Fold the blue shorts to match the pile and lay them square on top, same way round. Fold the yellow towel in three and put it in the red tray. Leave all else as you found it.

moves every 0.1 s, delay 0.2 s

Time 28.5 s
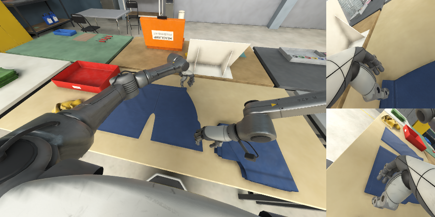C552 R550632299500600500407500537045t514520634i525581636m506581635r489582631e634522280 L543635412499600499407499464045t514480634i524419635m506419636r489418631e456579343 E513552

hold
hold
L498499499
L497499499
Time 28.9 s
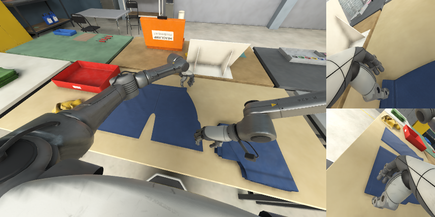C552 R550632299500600500407500537045t514520634i525581636m506581635r489582631e634522280 L543635412499600500407500464045t514480634i524419635m506419636r489418631e456580343 E513552

hold
hold
hold
R497505499500502500500 L498503498
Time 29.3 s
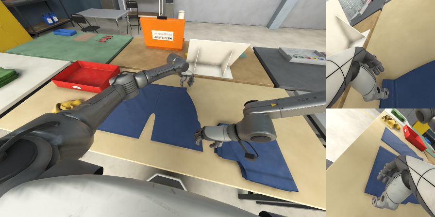C552 R550632299500600500407500537045t514520634i525581636m506581635r489582631e634522280 L542635413499600500407500464045t514480634i524419635m506419636r489418631e456580343 E513552

R496511500500504500500 L498507497
R496515500500504500500 L497509497500500499500
R497515500500504500500e504525501 L498509497
R496514500500505500500e502522502 L497509497
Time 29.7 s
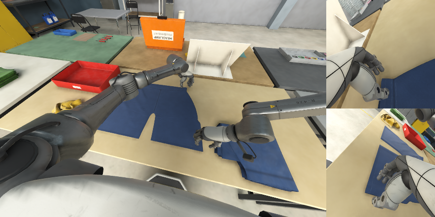C552 R549635299500600500408500539045t514520634i525581636m506581635r489582631e636528279 L542637412500600500407500464045t514480634i524419635m506419636r489418631e456581343 E513552

R496512501501505500500e502522500 L497508497500501500500
R497508500
hold
hold
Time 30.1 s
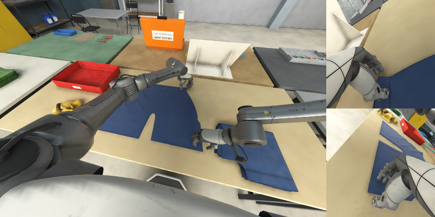C552 R548641300500600500411500545045t514520634i525581636m506581635r489582631e639539278 L541641412500600500406500465045t514480634i524419635m506419636r489418631e455583342 E513552

hold
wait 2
R498499498
R497499498 L498499498
hold
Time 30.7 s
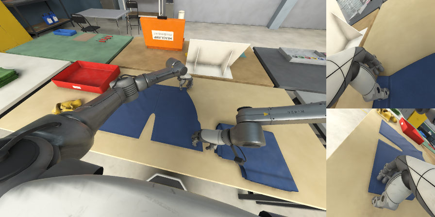C552 R548642300500600500411499545045t514520634i525581636m506581635r489582631e639539278 L541641412500600500406500465045t514480634i524419635m506419636r489418631e455583342 E513552

hold
hold
hold
hold
R499500499 L499500499
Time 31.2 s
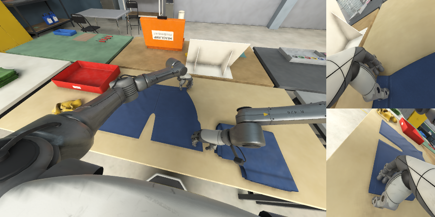C552 R548642300500600500411500545045t514520634i525581636m506581635r489582631e639540278 L541641411500600500406500465045t514480634i524419635m506419636r489418631e455583342 E513552

R499501499 L499501499
R499502499 L499502499
L499502498
R498501499 L499501498
L498501498
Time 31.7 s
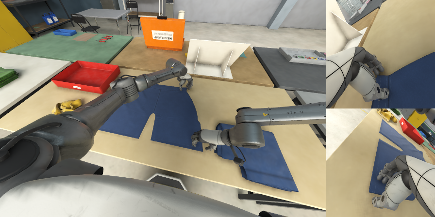C552 R548642300500600500411499545045t514520634i525581636m506581635r489582631e639540278 L541642412500600500406500465045t514480634i524419635m506419636r489418631e455584342 E513552

L498502499
R499499499
hold
hold
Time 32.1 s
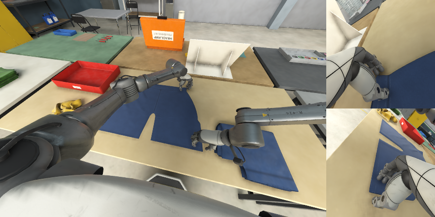C552 R548642300500600500411499545045t514520634i525581636m506581635r489582631e639541279 L541643412500600500406500465044t514480634i524419635m506419636r489418631e456584342 E513552

Rt500502500i500498500m500499500r500498500 Lt500499500i500501500m500502499r500502500
R498499500t501505500i500495500m500495500r500495500 L498502498t501496500i500504500m500506499r500505500
R497499500i500495500r500495500 L497502498m500505500
R496500501t501504500i500494500m500495500r500495500 L496502498i500504500m500504500r500505500
R496500501t501504500i500494500m500495500r500495500 L495502497t501496500i500504500m500504500r500505500
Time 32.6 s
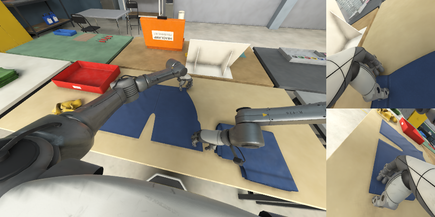C552 R548642300500600500411499545038t514524634i525577636m506577635r489578631e639541279 L541643412500600500406500465039t514478634i524422635m506423635r489422631e455584342 E513552

R496500501i500494500m500495500r500495500 L495502497i500504500m500505500r500505500
R496499500t501504500i500494500m500495500r500495500 L496501497t500497500i500504500r500505500
R496499500t501504500i500494500m500495500r500495500 L496501497t500498501i500504500m500505500r500505500
R496500500t501504500i500494500m500495500r500495500 L496501497t500498501i500504500m500505500r500505500
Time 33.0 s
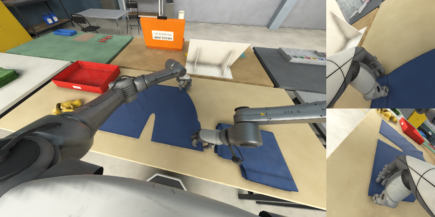C552 R547642301500600500411499545027t515528634i525571636m506572635r489572631e638541280 L539643411500600500406500465030t515474633i524427635m506428635r489428631e454584342 E513552

R496500501t501504500i500494499m500495500r500495500 L496502497t500498501i500504500m500505500r500505500
R496500501t501504500i500494499m500495500r500495500 L496502497t501497500i500504500m500505500r500505500
R496500501t501504500i500494500m500495500r500495500 L496502497t501496500i500504500m500505500r500505500
R496501500t501504500m500495500r500495500 L496502497t501496500i500504500m500505500r500505500
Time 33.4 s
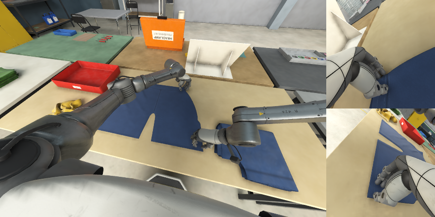C552 R546642301500600500411499545018t515532634i525564635m506566635r489567631e638542281 L539643411500600500406500465022t515470634i524431635m506432636r489433631e452585342 E513552

R497501500t501504500i500496500m500495500r500495500 L496502497i500504500m500506499r500505500
R497501500t501504500i500495500m500495500r500495500 L496502497t500497500i500505500m500506499r500505500
R497501500t501504500i500495500m500495500r500495500 L496502497t500497501i500505500m500506500r500505500
R497501500t501505500i500495500m500495500r500495500 L496501497t500497501i500505500m500505500r500505500
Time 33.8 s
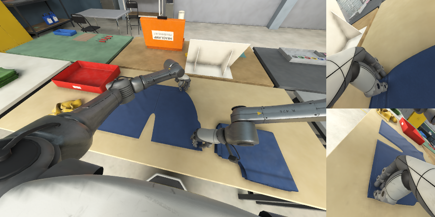C552 R544643302500600500411499545008t516536634i525559635m506561635r489561632e637543282 L537643410500600500406500465012t516465634i525436635m506438635r489439631e451585342 E513552

R497501500t501505500i500495499m500495500r500494500 L497502498t500497501i500505500m500506500r500505500
Rt501506500m500495500r500494500 Lt501495500i500506500m500507499r500506500
Rt501507500m500495500 Lt501494500i500506500m500507499
R499502499t501508499 L498502498i500507499
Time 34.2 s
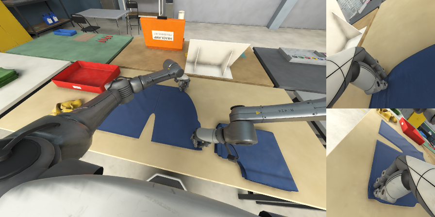C552 R544643302500600500411500545000t517539635i525553635m506555636r489553632e637543283 L537643410500600500406500465004t516462635i525441636m507443637r489446632e449586342 E513552

Rt501508499 Lt501491498i499506498m500505498
Rt502509499 Lt503478492i497513495m499510495
R500501499t502516494i498493497m500495497 Lt504466485i495518492m499514493
Rt503528488i496486494m499491495 Lt505463483i495520491m498515492
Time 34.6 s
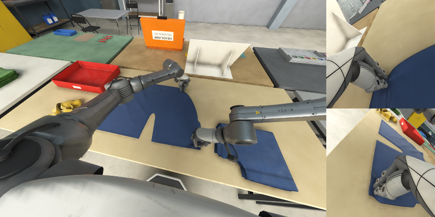C552 R544642303500600500411500545000t517542636i525553635m507553636r489551632e637543283 L537642410500600500406500465001t516461636i525445636m507443638r489449632e449586342 E513552

Rt505536482i494481491m499489494 Lt505463483
Rt504533483 Lt505463483m498515492
Rt504531484 Lt505464483r500499500
Rt504531484 Lt504465483i494519491
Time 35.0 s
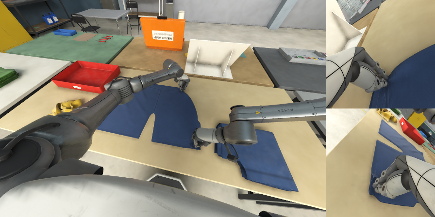C552 R544643302500600500411500545000t518548634i527553635m507548634r489551632e637543283 L537642410500600500406500465000t517459635i526446636m502446636r489451631e449586342 E513552

Rt504531484 L499502499t504465483
R498496499t504531484 L498499499t504465483
R497492499t504531484 L498495499t504465483
R497489499t504531484 L497493499t504465484
R497488499t504531484 L497491499t504466484
R497488500t504531484 L497490499t504466484
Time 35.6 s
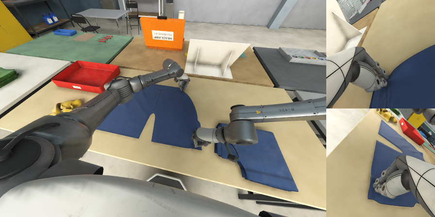C552 R543641302500600500411500545000t518547634i527553635m507548634r489551632e636542282 L536642410500600500406500465000t517458635i527447636m502446636r489451630e448585342 E513552

R497488500t504531484 L497490499t504466484
R497488499t500499500i498502500m499507501r500504500 L497490499t504466484
R497489499 L497491499t504466484
R497489499 L497490499t504466484
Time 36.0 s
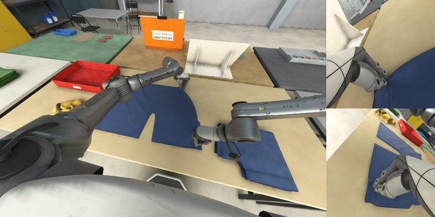C552 R543637302500600500411500545000t518547634i526553635m507548634r489551632e636538282 L535638410500600500406500465000t517458635i527446636m502446636r489451630e447584343 E513552

R497490500t501514495i497490496m499500500 L497491499t504466484
R497493499t501514495m500499500 Lt504466484
Rt501505498i499494498m500501501 L499497499t504466484
Rt500499500i500497499m500503502 Lt504466484
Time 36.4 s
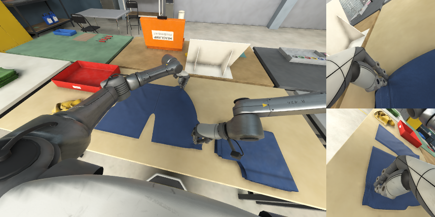C552 R542632303500600500411500545000t518548634i525557636m506552633r489555632e636534282 L535635410500600500406500465000t517458635i527446636m502446636r489451630e445583343 E513552

Rt500498500 Lt504466484
Rt500500499 L499499499t504466484
Lt504466484
Rt500502499i499497499m500502501 Lt504466484
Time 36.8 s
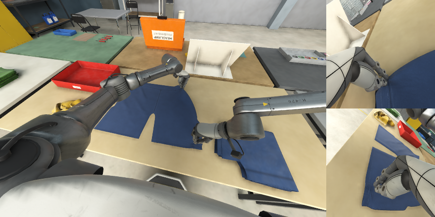C552 R542631302500600500411500545000t518547634i526557636m506552634r489555632e636534282 L535635410500600500406500465000t517458635i527446636m502446636r489451630e445583343 E513552

R499500499t500501500i499498499m500503501r500501500 Lt504466484
R499502499500502500500t499492501i500506501m500509502r500509501 Lt504466484
R498504500500503500500t496477501i501520501m501520502r500518501 Lt504466484
R498505500500503500500t496475501i501525501m501529501r500529501 Lt504466484
R498505500500503500500t496475499i500523499m500522500r500522499 Lt504466484
